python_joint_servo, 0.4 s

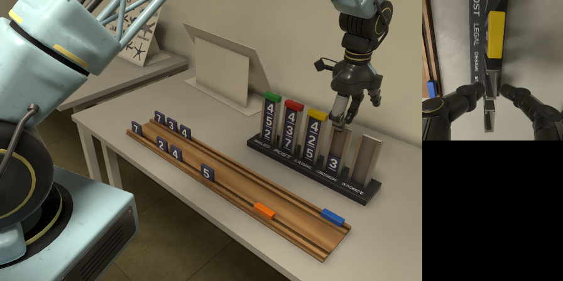R joints 29 46 3 87 -2 41 -7, 759 -354 196, 11 -3 -99, 94 -31 11, 21, tips 0 -23 176, 30 118 163, 0 21 178, -30 118 162. Torso joints 546. Camera -118 -383 678, 74 36 -56, 43 -90 0
arm.servo_j([0.514, 0.796, 0.059, 1.526, -0.035, 0.709, -0.128])
arm.gripper.move(0.021)
arm.move_thumb(0.000, -0.023, 0.176)
arm.move_index(0.030, 0.118, 0.163)
arm.move_middle(0.000, 0.021, 0.178)
arm.move_ring(-0.030, 0.118, 0.162)
torso.move(0.546)

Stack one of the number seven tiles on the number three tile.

arm.servo_j([0.498, 0.763, 0.057, 1.536, -0.035, 0.732, -0.113])
arm.gripper.move(0.022)
arm.move_thumb(0.000, -0.024, 0.175)
arm.move_index(0.030, 0.125, 0.157)
arm.move_middle(0.000, 0.021, 0.177)
arm.move_ring(-0.030, 0.124, 0.158)
